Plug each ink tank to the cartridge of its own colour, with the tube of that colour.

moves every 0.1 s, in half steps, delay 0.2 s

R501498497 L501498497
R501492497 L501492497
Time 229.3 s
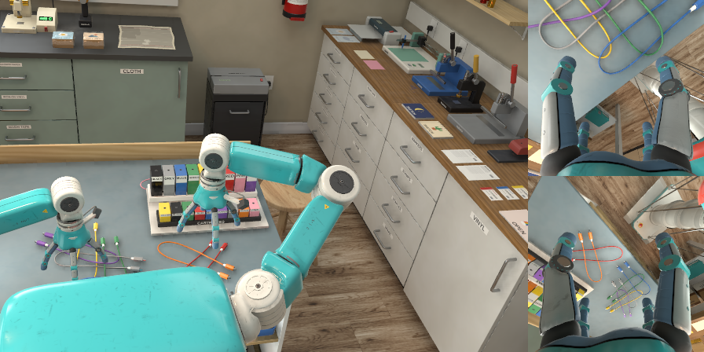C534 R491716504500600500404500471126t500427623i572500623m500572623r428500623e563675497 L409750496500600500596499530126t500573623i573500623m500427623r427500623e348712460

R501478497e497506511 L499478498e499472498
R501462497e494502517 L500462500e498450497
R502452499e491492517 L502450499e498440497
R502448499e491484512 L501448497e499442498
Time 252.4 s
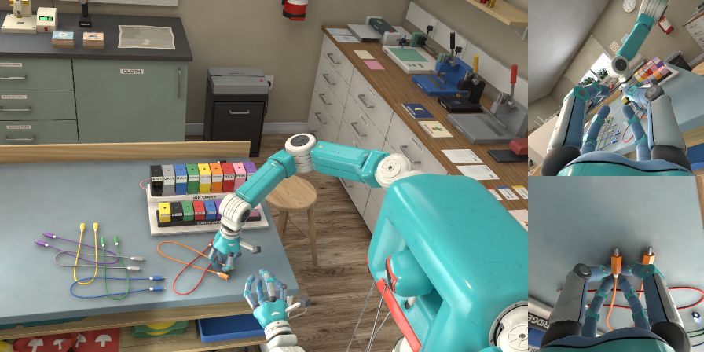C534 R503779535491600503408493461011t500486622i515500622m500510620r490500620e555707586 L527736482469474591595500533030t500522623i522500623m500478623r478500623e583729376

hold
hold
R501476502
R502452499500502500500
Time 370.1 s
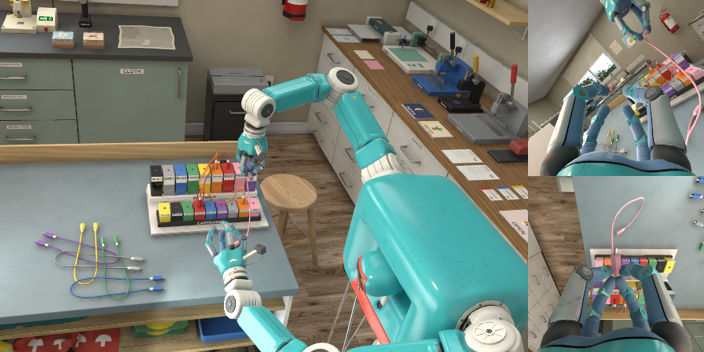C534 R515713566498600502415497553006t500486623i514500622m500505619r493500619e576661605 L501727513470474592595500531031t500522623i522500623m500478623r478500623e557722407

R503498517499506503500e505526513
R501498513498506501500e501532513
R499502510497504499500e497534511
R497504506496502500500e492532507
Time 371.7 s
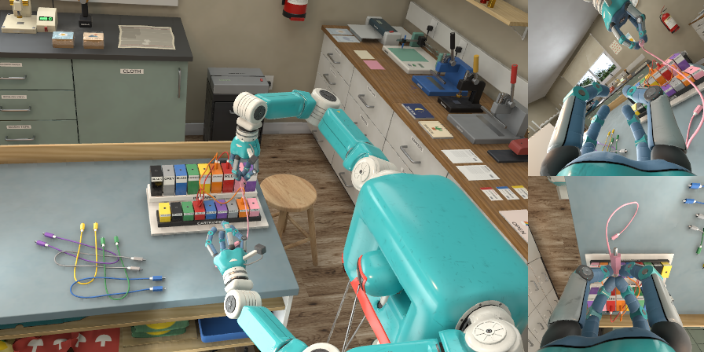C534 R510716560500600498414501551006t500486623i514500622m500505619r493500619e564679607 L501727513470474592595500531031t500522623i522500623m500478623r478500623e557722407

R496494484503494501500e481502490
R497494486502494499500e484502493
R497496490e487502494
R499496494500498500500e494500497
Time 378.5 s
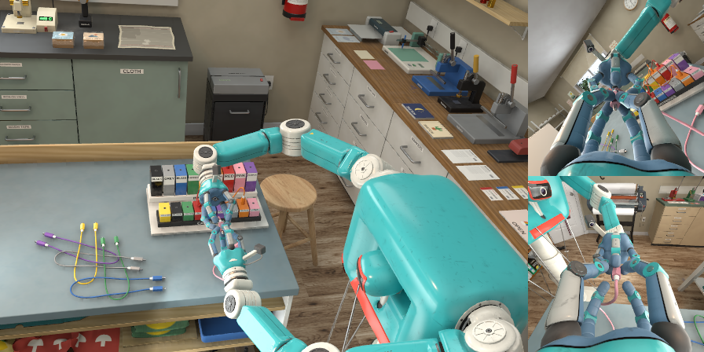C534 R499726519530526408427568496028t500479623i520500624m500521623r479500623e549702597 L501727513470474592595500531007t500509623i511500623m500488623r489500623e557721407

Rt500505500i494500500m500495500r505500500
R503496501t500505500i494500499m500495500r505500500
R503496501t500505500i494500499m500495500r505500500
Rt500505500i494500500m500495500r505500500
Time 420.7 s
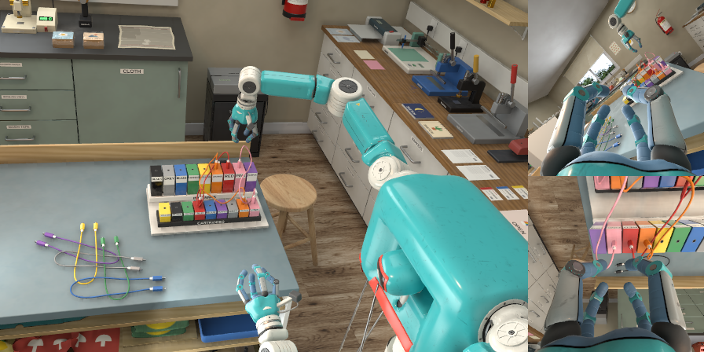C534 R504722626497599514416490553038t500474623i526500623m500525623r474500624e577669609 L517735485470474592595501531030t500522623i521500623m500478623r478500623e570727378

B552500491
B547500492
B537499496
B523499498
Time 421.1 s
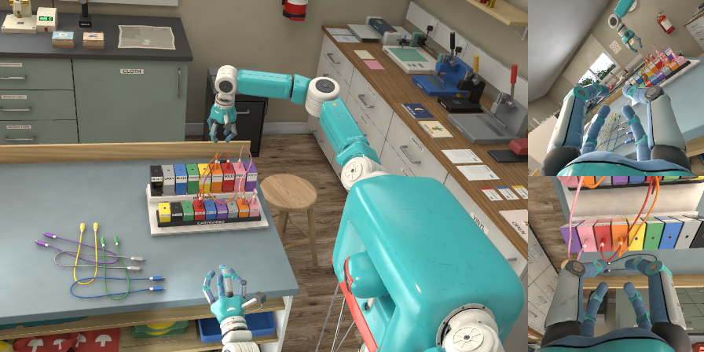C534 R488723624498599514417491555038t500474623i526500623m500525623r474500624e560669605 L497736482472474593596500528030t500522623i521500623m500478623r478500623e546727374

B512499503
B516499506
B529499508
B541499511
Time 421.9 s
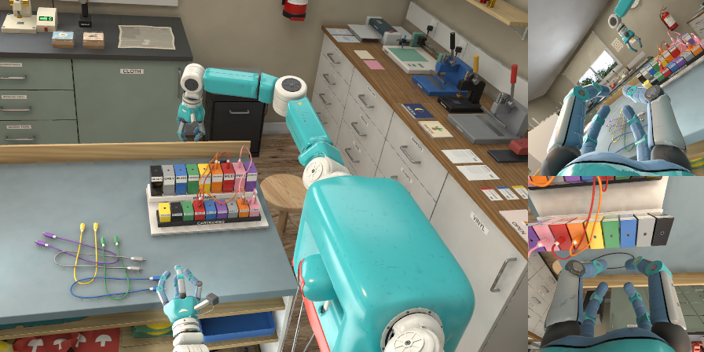C534 R459723618498599514417490555038t500474623i526500623m500525623r474500624e530669599 L469736476472474592596500529030t500522623i521500623m500478623r478500623e519727368

B524502508
hold
hold
hold
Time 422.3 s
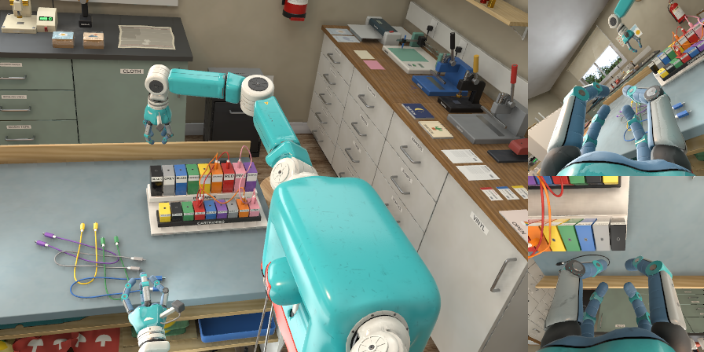C534 R441723611497599515415490552038t500474623i526500623m500526623r474500624e516669596 L455736470469474591595500532030t500522623i521500623m500478623r478500623e511727365

hold
hold
hold
hold
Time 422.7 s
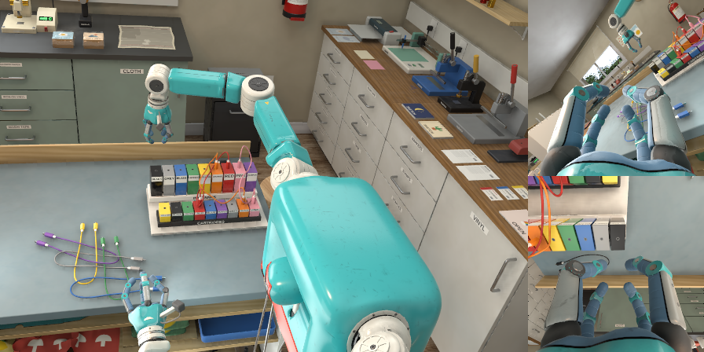C534 R441722612497599515415490552038t500474623i526500623m500526623r474500624e516669596 L455736471469474591595500532030t500522623i521500623m500478623r478500623e511727365

hold
hold
hold
R506504519503488501500 B500500500
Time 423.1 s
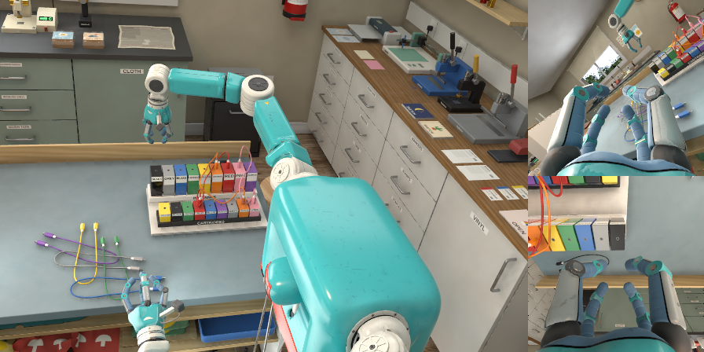C534 R442722612497599514415490552038t500474623i526500623m500526623r474500624e516669596 L456736471469474592595500532030t500522623i521500623m500478623r478500623e510727365

R510514542505474502500
R515526567507458501500
R516534585510444501500
R519538598513436499500
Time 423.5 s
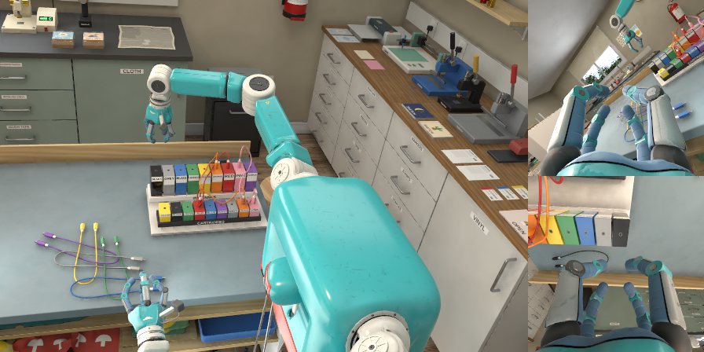C534 R443725618494598517409488540038t500474623i526500623m500526623r474500624e518668596 L456736471470474592595500532030t500522623i521500623m500478623r478500623e510727365

R522540600517432497500
R530546589516432496500
R543548579514432492500
R559548563509434488500
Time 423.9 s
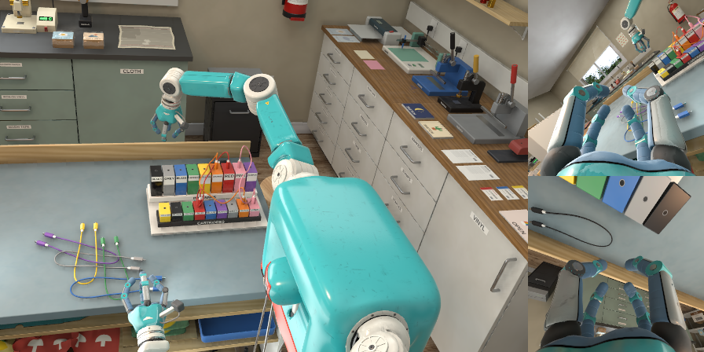C534 R448736641485596522402488486038t500474623i526500623m500526623r474500624e520669597 L456736471470474592595500532030t500522623i521500623m500478623r478500623e510727365

R574552550507432484500
R584554538504434482500
R590556529502434478500
R593556526500434479500
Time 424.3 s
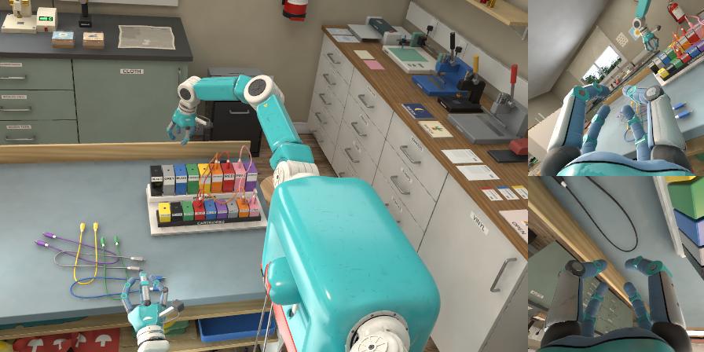C534 R461746652485597520416498446038t500474623i526500623m500526623r474500624e522669598 L456736471470474592595500532030t500522623i521500623m500478623r478500623e510727365

R592556524499434482500
R584550522498440485500
R570544518497448486500
R552532514497460490500
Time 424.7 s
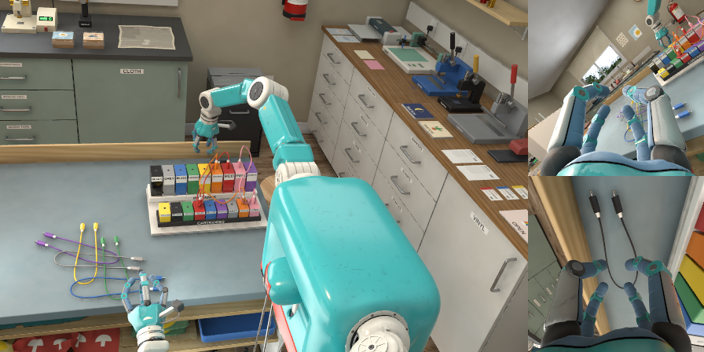C534 R483760658491599514456508411038t500474623i526500623m500526623r474500624e525671599 L456736471470474592595500532030t500522623i521500623m500478623r478500623e510727365

R535520510499472494500
R519508505
hold
hold
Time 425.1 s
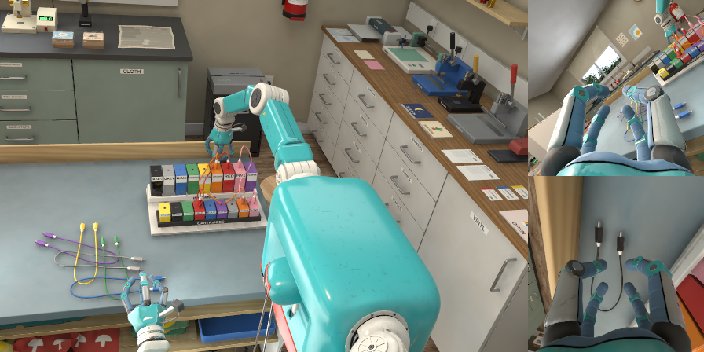C534 R491765660493599511476509403038t500474623i526500623m500526623r474500624e526675600 L456736471470474592595500532030t500522623i521500623m500478623r478500623e510727365

hold
hold
R502498499500498500500
R499498498
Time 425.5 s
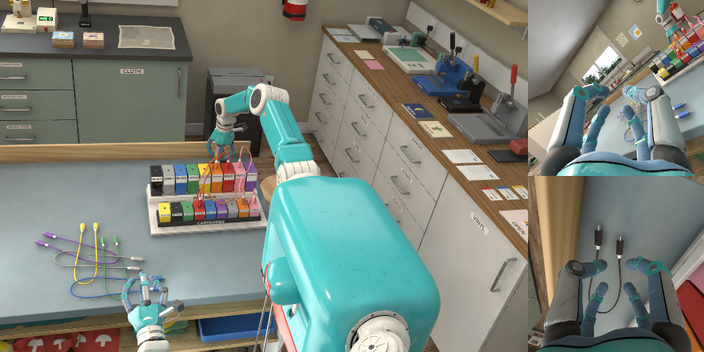C534 R491765660493599511476509403038t500474623i526500623m500526623r474500624e526675600 L456736471470474592595500532030t500522623i521500623m500478623r478500623e510727365

hold
hold
hold
R504514502495504507500
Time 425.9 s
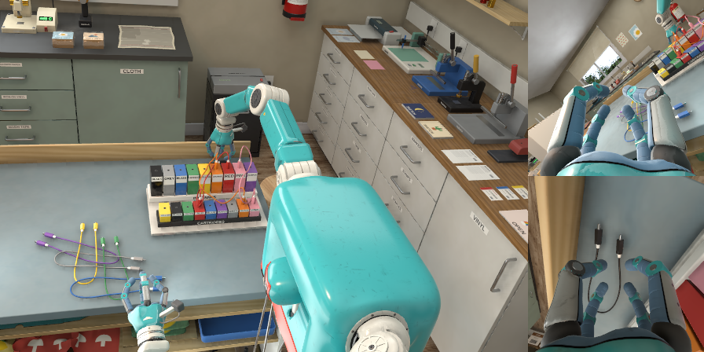C534 R491765660493599511477509403038t500474623i526500623m500526623r474500624e526675600 L456736471470474592595500532030t500522623i521500623m500478623r478500623e510727365

R505532504491508512500
R505546504493506511500e519552512
R504552502497502506500e522556510
R505544502499502503500e518550508 L502498499
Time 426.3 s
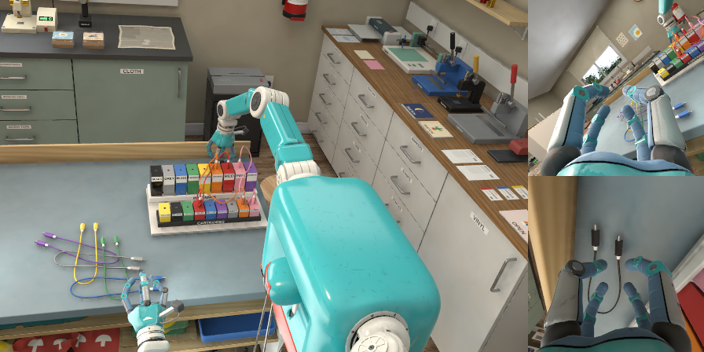C534 R491772660487599506473503404038t500474623i526500623m500526623r474500624e527682602 L456736471470474592595500532030t500522623i521500623m500478623r478500623e510727365

R500530500e508534502
R501514502
hold
hold
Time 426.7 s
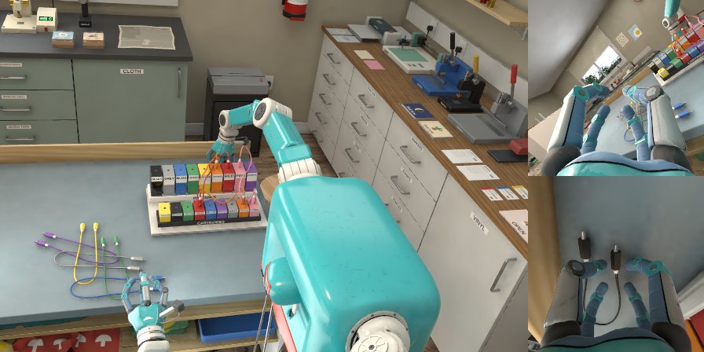C534 R492779661486599506472502404038t500474623i526500623m500526623r474500624e530690602 L456736471470474592595500532030t500522623i521500623m500478623r478500623e510727365

hold
hold
R500502500
R500504500
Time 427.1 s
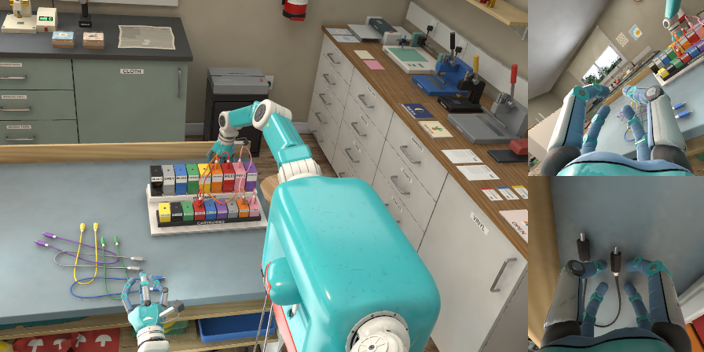C534 R492779661486599506472502404038t500474623i525500623m500526623r474500624e530690602 L456736471470474592595500532030t500522623i521500623m500478623r478500623e510727365

hold
R500504500i501500501
hold
hold
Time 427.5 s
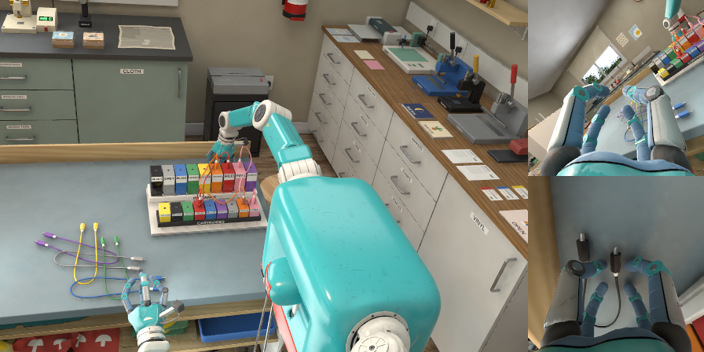C534 R492779661486599506472502404038t500474623i525500622m500526623r474500624e530690602 L456736471470474592595500532030t500522623i521500623m500478623r478500623e510727365

R499502498i502500502
R499500498t500505500i498500501m500496500r505500500
Rt500513500i490500501m500488500r513500500
Ri488500500m500488500r513500499
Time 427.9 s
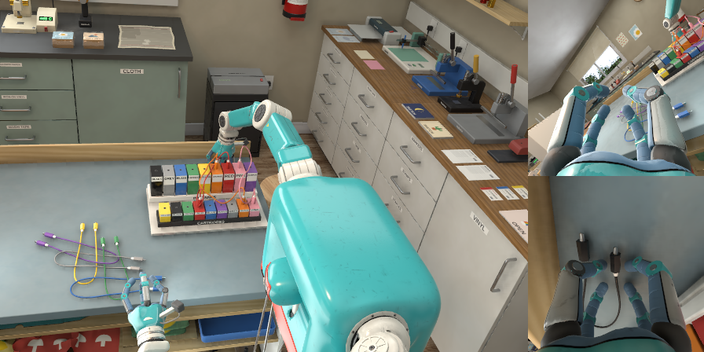C534 R492779661486599506472502404036t500475623i525500623m500525623r475500624e530689602 L456736471470474592595500532030t500522623i521500623m500478623r478500623e510727365

Rt500502499i497500499m500497499r504500498
Rt500505497i492500496m500492496r509500496
Rt500510494i487500493m500488493r513500493
Rt500512495i485500493m500485493r515500493
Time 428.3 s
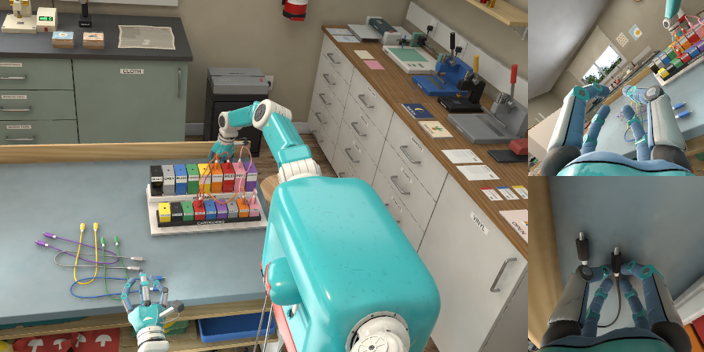C534 R492779660486599506472502404019t500484623i517500623m500516623r485500622e530690602 L456736471470474592595500532030t500522623i521500623m500478623r478500623e510727365

Rt500507497i490500496m500495498r506500497
Rt500503499i495500498m500501501r498500501
Rt500504499i494500498r499500501
R504498502t500504498
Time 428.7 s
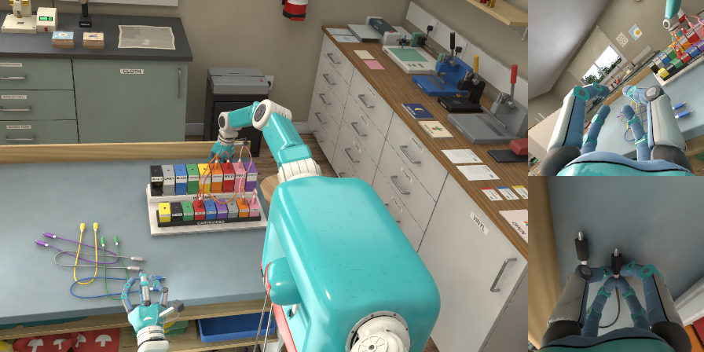C534 R492780660486599506472502404009t500486622i515500622m500509619r493500619e530690602 L456736471469474592595500532030t500522623i521500623m500478623r478500623e510727365

Rt500505498
hold
R500494500
R500474500e508484502
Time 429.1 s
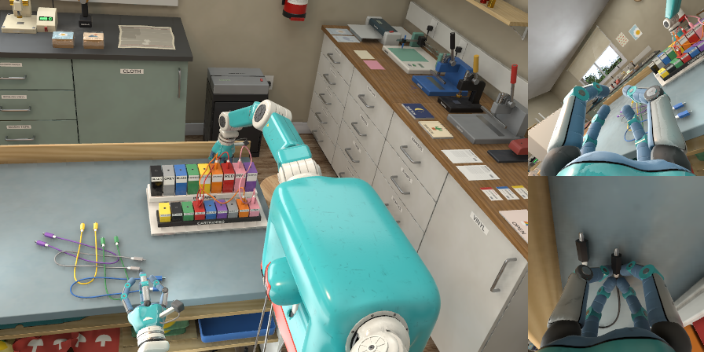C534 R492780661486599506472502404010t500486623i516500622m500510620r492500620e530690603 L456736471469474592595500532030t500522623i521500623m500478623r478500623e510727365

R496452498e510464501
R470438487500506500500e494454497
R435434475500510500500e478454490
R408444467503514501500e470474492
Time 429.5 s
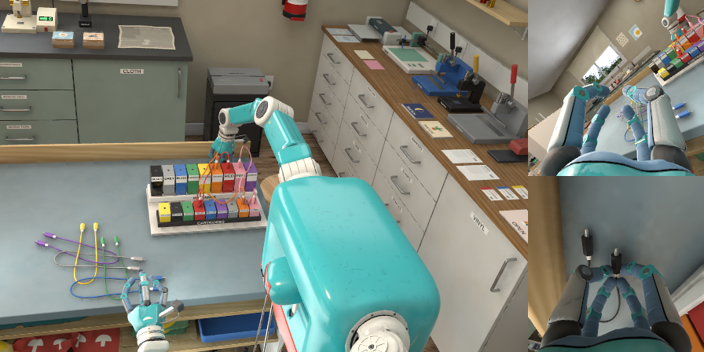C534 R491773660486599506472502404010t500486623i516500623m500510620r492500620e530683602 L456736471470474592595500532030t500522623i521500623m500478623r478500623e510727365

R397458464503518501500
R392464464503518501500
R392464464503518501500
R393460462502518503500
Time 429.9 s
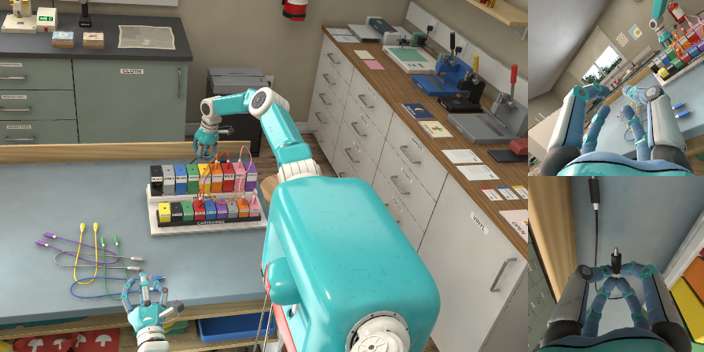C534 R467761652487599510460504409010t500486623i516500623m500510620r492500620e523682600 L456736471469474592595500532030t500522623i521500623m500478623r478500623e510727365

R398454462504518507500
R410438464508518514500
R420422465509518520500
R427410465510516526500 L503496501
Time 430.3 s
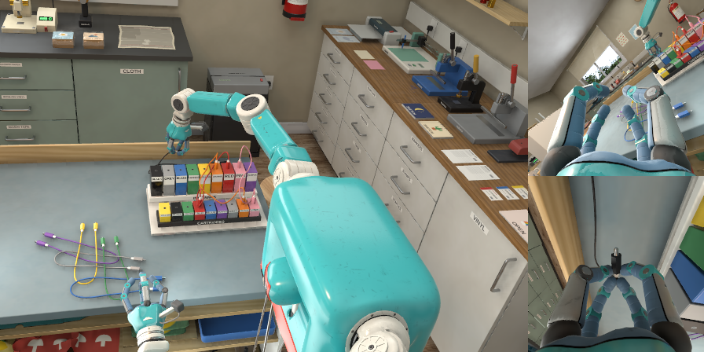C534 R445751644484598515447504415010t500486623i516500623m500510620r492500620e514685598 L456736471469474592595500532030t500522623i521500623m500478623r478500623e510727365

R432406465510516529500
R435406466507516528500
R435406466505516529500
R436408465506514531500
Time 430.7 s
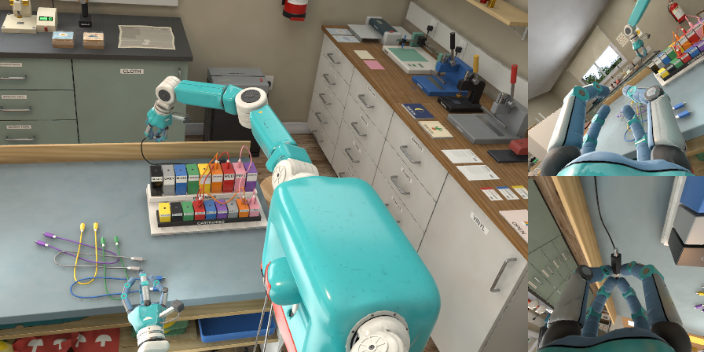C534 R429731637467591525437498422010t500486623i516500623m500510620r492500620e514677597 L456736471469474592595500532030t500522623i521500623m500478623r478500623e510727365

R437406467506514531500
R436404468506514531500
R436408468505514529500e467498487
R435408466503512530500e461498483
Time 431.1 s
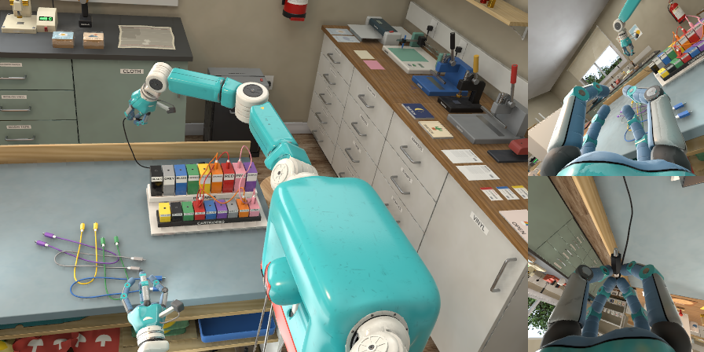C534 R416713630452582532431488429010t500486623i516500623m500510620r492500620e511675595 L456736471469474592595500532030t500522623i521500623m500478623r478500623e510727365

R435406466504512532500
R440408458502514531500
R450416448495514528500
R477436423486514520500
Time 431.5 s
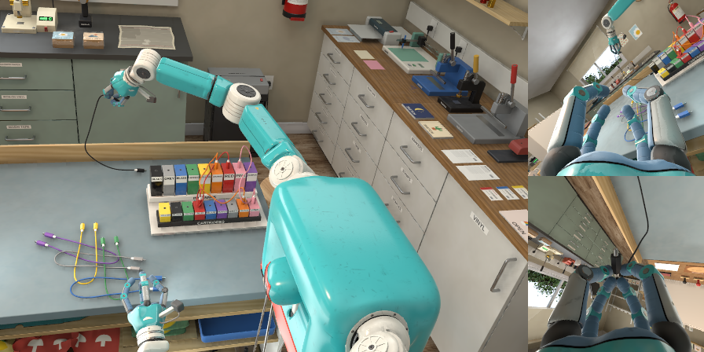C534 R399691622438567540428472436010t500486623i516500623m500510620r492500620e502675591 L456736471469474592595500532030t500522623i521500623m500478623r478500623e510727365

R509462403475514509500
R532482394470514503500
R542492391465514499500t500506497i492500496m500498499r502500499
R544496387465516495500t500507497i490500496m500496499r503500499
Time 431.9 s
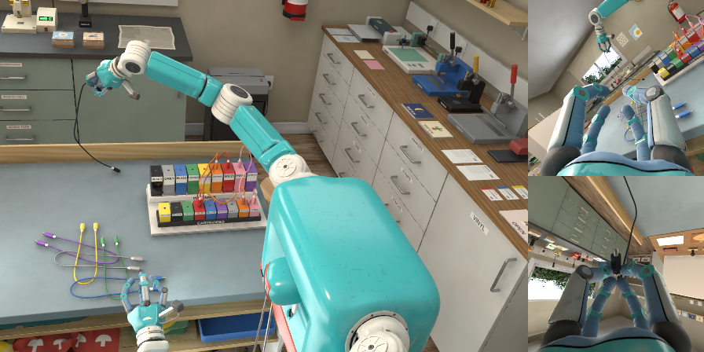C534 R399681602436567537425456450010t500486623i516500623m500510620r492500620e500674589 L456736471469474592595500532030t500522623i521500623m500478623r478500623e510727365

R542498388467516494500i488500495m500495498r505500498
R544498387467516494500t500509496i487500494m500494497r506500497e494490494
R545498389466518492500t500510495i485500493m500492496r507500496e487490489
R546496391466518492500t500512494i484500492m500491495r508500495e480496486
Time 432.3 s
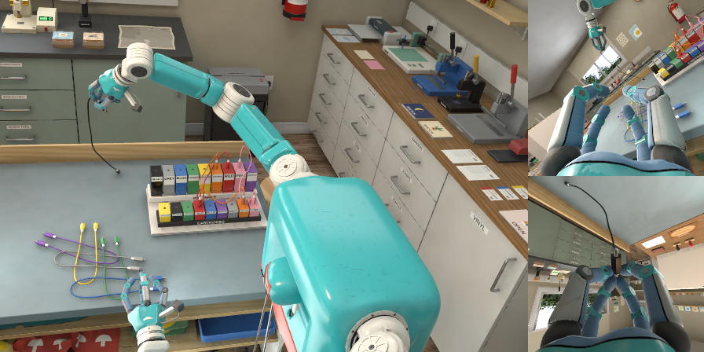C534 R407681580441576527420449469008t500487623i515500623m500508620r494500620e499673588 L456736471469474592595500532030t500522623i521500623m500478623r478500623e510727365

R543498390467518491500t500510495i486500493m500493496r505500497
R543500390467520491500t500511494i484500492m500492495r507500496
R543506393471520489500m500491495e467502475 L500496504
R546530403477524483500e472492475 L496492521
